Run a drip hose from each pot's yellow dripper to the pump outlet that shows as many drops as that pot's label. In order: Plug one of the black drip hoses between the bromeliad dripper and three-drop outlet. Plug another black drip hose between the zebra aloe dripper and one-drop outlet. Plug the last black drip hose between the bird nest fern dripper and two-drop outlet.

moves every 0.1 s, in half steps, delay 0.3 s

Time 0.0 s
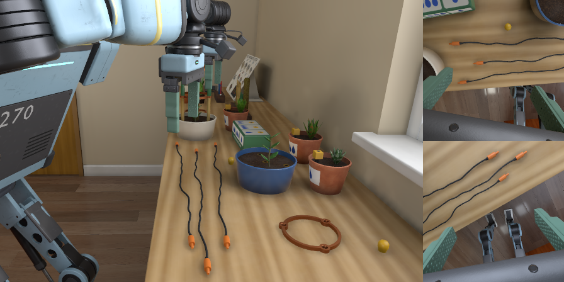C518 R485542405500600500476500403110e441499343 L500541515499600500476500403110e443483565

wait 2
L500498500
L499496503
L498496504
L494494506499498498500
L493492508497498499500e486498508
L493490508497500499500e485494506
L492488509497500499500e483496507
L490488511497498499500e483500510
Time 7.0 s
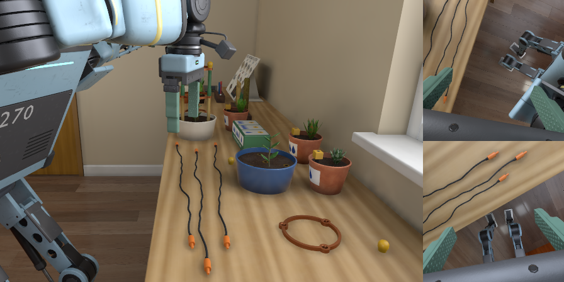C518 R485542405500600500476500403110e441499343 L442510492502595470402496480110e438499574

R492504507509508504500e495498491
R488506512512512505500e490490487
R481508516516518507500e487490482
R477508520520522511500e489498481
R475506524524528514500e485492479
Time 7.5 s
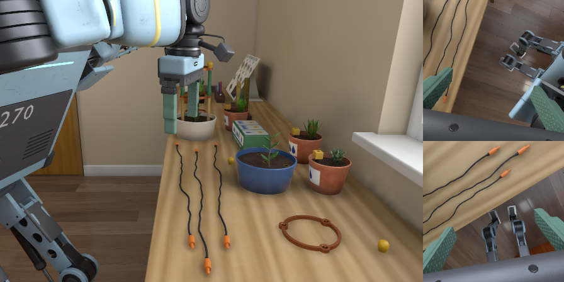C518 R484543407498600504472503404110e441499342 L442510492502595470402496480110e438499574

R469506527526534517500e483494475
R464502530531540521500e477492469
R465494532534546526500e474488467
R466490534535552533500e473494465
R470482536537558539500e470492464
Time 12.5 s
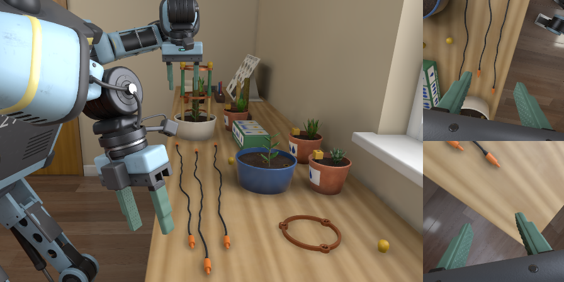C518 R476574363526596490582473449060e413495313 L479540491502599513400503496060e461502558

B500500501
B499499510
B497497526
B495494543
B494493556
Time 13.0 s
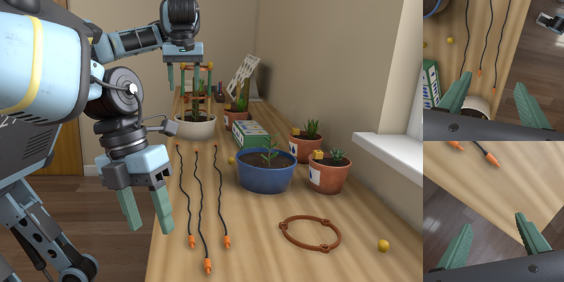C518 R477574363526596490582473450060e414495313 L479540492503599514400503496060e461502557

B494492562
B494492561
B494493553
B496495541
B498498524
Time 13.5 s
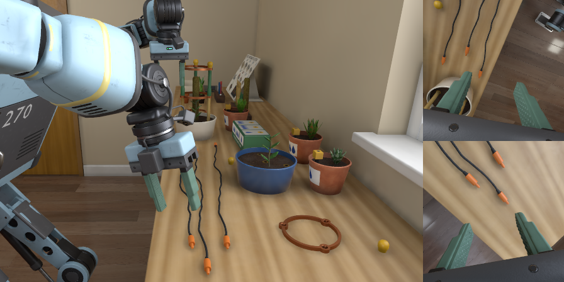C518 R487574382527596495590473466060e432495320 L465540509500599514403503478060e438502569

hold
hold
hold
hold
hold
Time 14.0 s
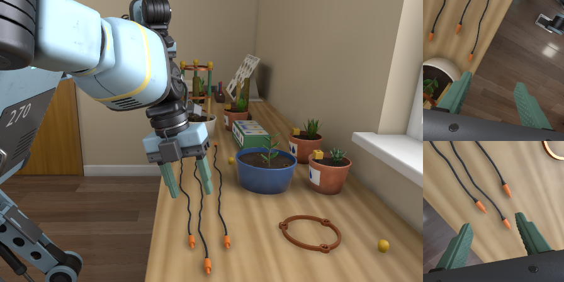C518 R491574393528596498593473475060e445495328 L456540517499599514405503468060e419502575

hold
R505502501497500502500 L510510506505502501500e503494498
R511506503489498504500 L521522513511504503500e506484494
R519514505480496509500 L540538525516506504500e516480484
R526518505475494512500 L555554535525508506500e528482477
R532518507470494513500 L565562541529508506500e540492470
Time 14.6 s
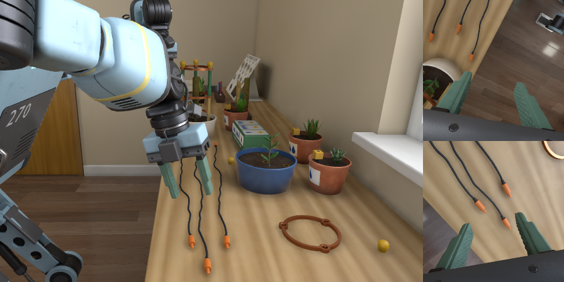C518 R491574393527596497593473475060e445495328 L457541517498599516405503468060e420502575

R534518506469494514500 L571566542529510506500e547492461
R532518507467494515500 L570568545530512508500e549496457
R529518506467494515500 L570566545529512506500e551510456
R525520504467494515500 L568568546528510504500e547522461
R523522503467494515500 L568570546525512504500e546526459
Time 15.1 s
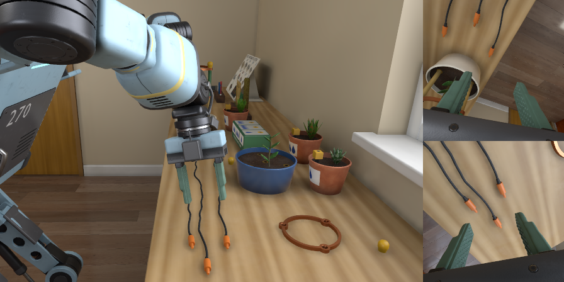C518 R498579395518595475597479486060e455494345 L472556526494593537403504476060e428498568

R520522502468494512500e522540570 L567570547522512506500e524516477
R518522499468494512500e512526537 L566570545521512504500e539542463
R515522498469494514500e513550562 L564566542521512504500e539556463
R517518502470494513500 L559562537519512505500
R511516503478496510500 L543548530514508504500
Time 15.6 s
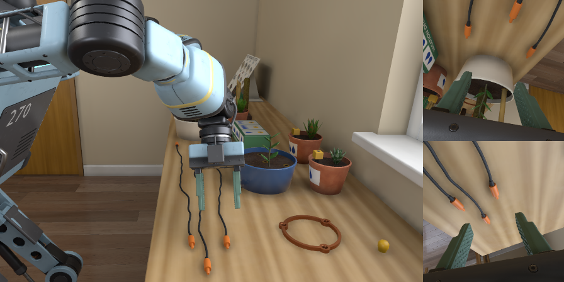C518 R505584396507585448599490497060e464501367 L490574539494581559401502487060e441503557

R505508501485498506500 L527530519507506500500
L513514506
R502500499
L500500500500500500500
hold
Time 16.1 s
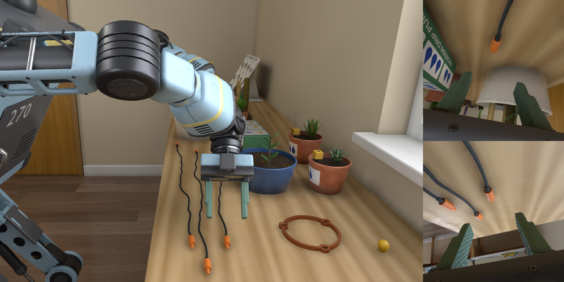C518 R508589396501571430600500502060e466511381 L503588548497571570400500495060e448514548

R500502500500500500462 L500502500500500500462
R499514498 L501514495
R500528496500498500500 L506526490
R501542495 L506542487
R501550495 L506550487502502499500
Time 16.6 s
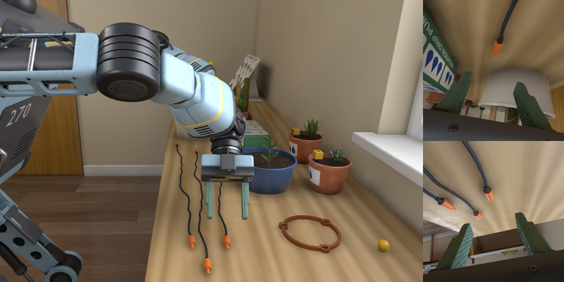C518 R508589396502571429600500502058e466512381 L504589548497571571400500496054e448514548

R501546497 L503546494
R500534500 L502534499
R500520500 L500520500
R500512500e500518496 L499512498
hold
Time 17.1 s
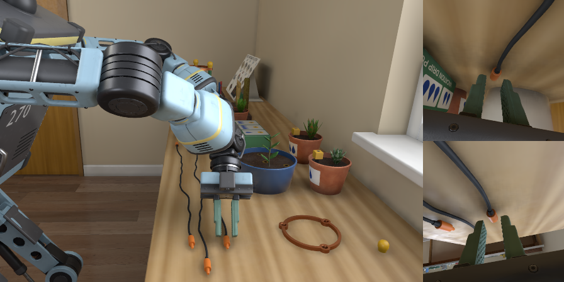C518 R508599395502571430600500503022e466519382 L505599545498570571400500497022e451521544

hold
R500510500500500500478 L500506500498500501478
hold
L502506499498500501500
R503510498
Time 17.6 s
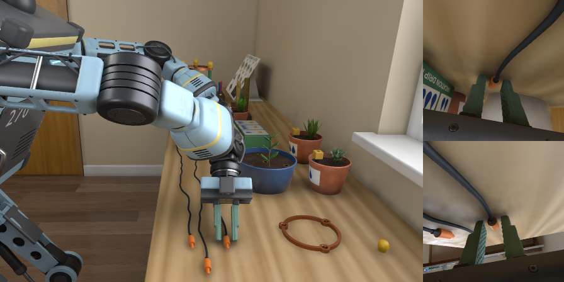C518 R508601395502570429600500503022e466522382 L505601546498570572400501497022e451523543

hold
hold
R502502499 L502498499
R500490500 L499486498
R496468500 L494466497e494470513
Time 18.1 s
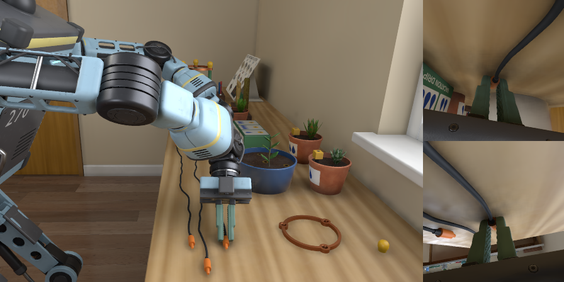C518 R508601395502570429600500503010e466522382 L505601546497570571400500497010e451523543

R489446502502500499500 L488446495e491460517
R487430505 L483430494e487454521
R488420507 L476422491e485450522
R489412509 L473414490
R490410511504502500500 L472412488497500502500
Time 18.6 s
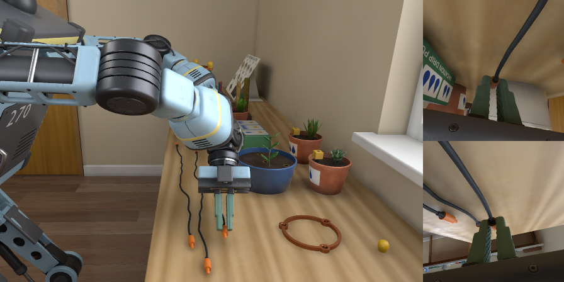C518 R507593395503571430600499503009e466517379 L503593545498570571400500497010e450518545

R493418516511504496500 L480420486488500503500
R494430522518506494500e490452478 L491432484480502502500e488480516
R496440525524510493500e488458475 L503444485474504503500e478470522
R498446529530512492500e489464469 L508454486467504503500e478470518
R499452531533512490500 L509458483465504504500
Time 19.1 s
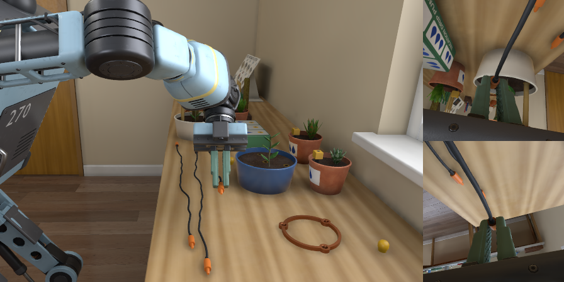C518 R504570399503575434600497502009e465502374 L497571541498575567400499498010e444505552

R500450532535512489500 L511456482464504505500
R500450532533512490500 L511456482464504505500
R500450532533512490500 L511454482465504504500
R500448532533512490500 L511454482465504504500
R499448531533512490500 L509456483465504504500
